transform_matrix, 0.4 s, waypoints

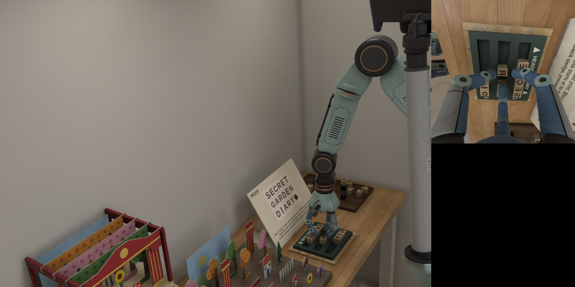R 264 257 51, -1 3 -100, 100 6 -1, 30, tips 0 -22 146, 22 13 147, -18 10 146. Base. Camera -822 1017 943, 86 -33 -39, -40 -91 -10
matrix: -0.060 0.998 -0.014 0.264 0.998 0.060 0.034 0.257 0.035 -0.012 -0.999 0.051; gripper: 0.030; thumb: 0.000 -0.022 0.146; index: 0.022 0.013 0.147; middle: -0.018 0.010 0.146
base: 0.000 0.000 0.000

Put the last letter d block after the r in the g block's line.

matrix: -0.419 0.908 -0.021 0.334 0.907 0.419 0.034 0.201 0.040 -0.005 -0.999 0.058; gripper: 0.028; thumb: 0.000 -0.022 0.147; index: 0.020 0.012 0.146; middle: -0.019 0.010 0.146
